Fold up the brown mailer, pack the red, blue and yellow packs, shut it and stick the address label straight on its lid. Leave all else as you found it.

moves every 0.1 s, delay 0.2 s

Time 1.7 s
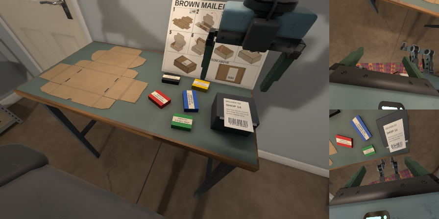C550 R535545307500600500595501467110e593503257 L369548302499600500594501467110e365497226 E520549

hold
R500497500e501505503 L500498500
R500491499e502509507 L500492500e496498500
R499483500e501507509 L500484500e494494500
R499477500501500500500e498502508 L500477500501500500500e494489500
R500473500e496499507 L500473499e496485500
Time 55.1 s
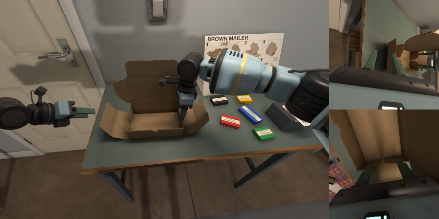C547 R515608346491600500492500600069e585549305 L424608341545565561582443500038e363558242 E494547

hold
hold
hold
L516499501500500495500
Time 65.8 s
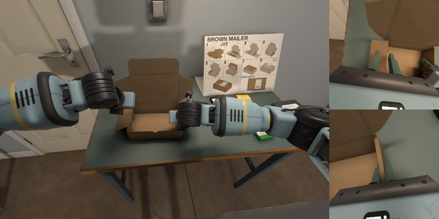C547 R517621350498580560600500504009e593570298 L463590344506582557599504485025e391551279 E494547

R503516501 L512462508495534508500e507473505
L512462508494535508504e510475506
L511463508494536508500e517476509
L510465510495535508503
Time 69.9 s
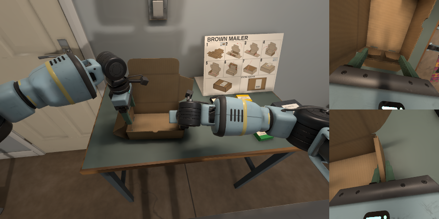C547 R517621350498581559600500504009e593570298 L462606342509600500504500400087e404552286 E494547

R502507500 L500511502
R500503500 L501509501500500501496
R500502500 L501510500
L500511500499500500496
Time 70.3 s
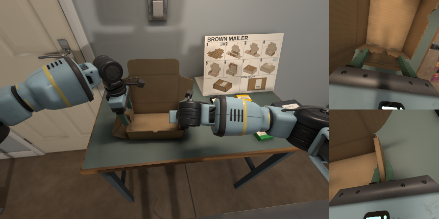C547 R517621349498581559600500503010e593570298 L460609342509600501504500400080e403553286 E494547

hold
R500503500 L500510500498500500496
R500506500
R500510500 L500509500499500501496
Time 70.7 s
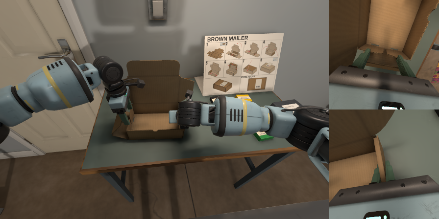C547 R517621349498581559600500503009e593570298 L460610342509600501504501400071e403553286 E494547

R500513500
R500516500e501505498 L500508500498500500496
hold
R500516500
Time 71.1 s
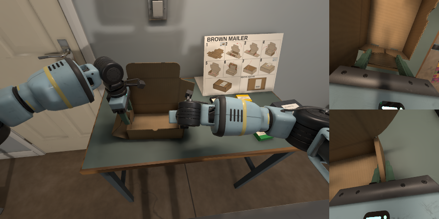C547 R517621350498581559600500503010e592570299 L460610342508600501504501400067e404554286 E494547

hold
hold
R500510500502500500510
R500504500502500500513
R500499500
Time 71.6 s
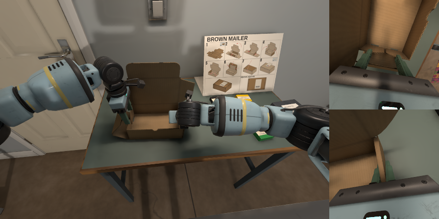C547 R517622349498581559600500503010e592570299 L460610342509600501504501400066e403554286 E494547

R500494500
R500494500
R500497501502500500500
hold
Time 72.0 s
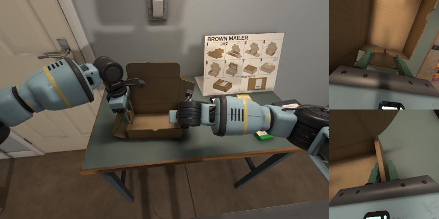C547 R517620348498580559600500503023e593569298 L461610342509600501504501400065e403553286 E494547

R499501501
R499502501500500500478
R500508501
R501514501 L500506499499500501505
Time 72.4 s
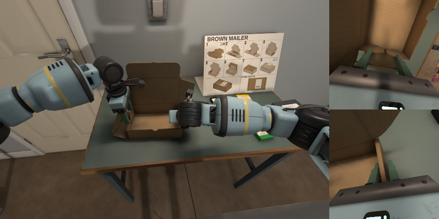C547 R517619349498580560600500503023e593569298 L460610342509600501504501400065e403553286 E494547

R501513500 L505492497
L510478495498499499500e503488503
L509470494497491494496e493487498
L503472493497482488492e482494492
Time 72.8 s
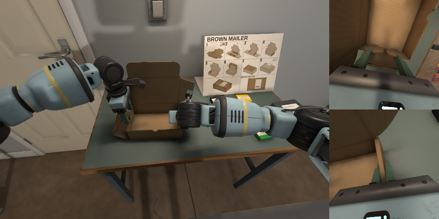C547 R517620349498579561600500503009e593570298 L462607341508600501504500400070e404551286 E494547

L495480493496476483500e471503484
L490485493495473481496e466508479
L487489494494471480500e464511475
L486490495495471480497
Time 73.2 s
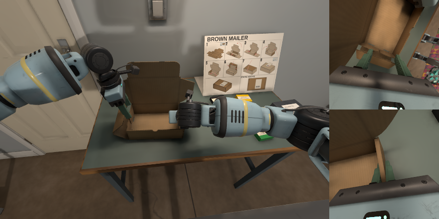C547 R517620349498579561600500503009e593570298 L462596338528596502531493405058e393551280 E494547

L484493497495471480500
L482497499495471480500
L480501502495471480500
L477504504495471480500
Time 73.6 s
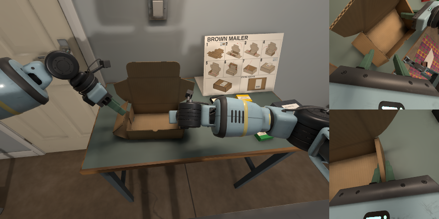C547 R517620349498579561600500503009e593570298 L455592335555582516566469432055e378557267 E494547

L475508505495471480500e476509464
L474510507495472481500e479506465
L477513508496472481500
L482516510496473482500
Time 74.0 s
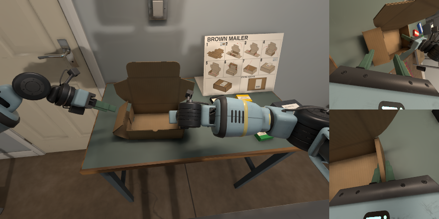C547 R517620349498579561600500503009e593570298 L444594336565566537576444467055e368561251 E494547

L496524514496475484500
L510530518496478486500
L518527518498486490500
L517520516499493495500
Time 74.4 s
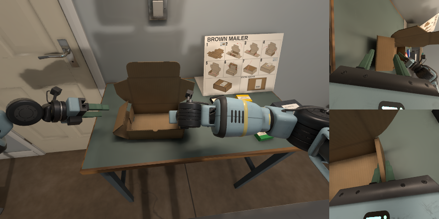C547 R517620349498579561600500503009e593570298 L441602341563554557567426495055e367567246 E494547

L510511510500497498500
hold
L500501501
hold
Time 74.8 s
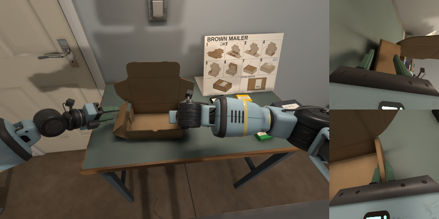C547 R517620349498579561600500503009e593570298 L446609345561549562562421502055e370571249 E494547

L501502501
L509505502499501498500
L518506502499501496492
L524502502
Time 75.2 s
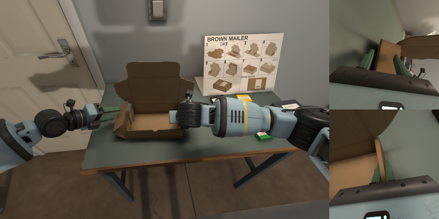C547 R517620349498579561600500503009e593570298 L448610346561549562561421502055e370572250 E494547

L526497501500500501491e509504512
L525496501500500506500
L522497502500500511500
L515500502499501516500
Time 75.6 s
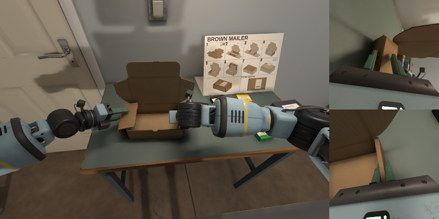C547 R517620349498579561600500503009e593570298 L459609346559551562564423502040e375574255 E494547

L507502501499501520500
L504504501499500522500
L503506501499500522500
L503508501499500522500
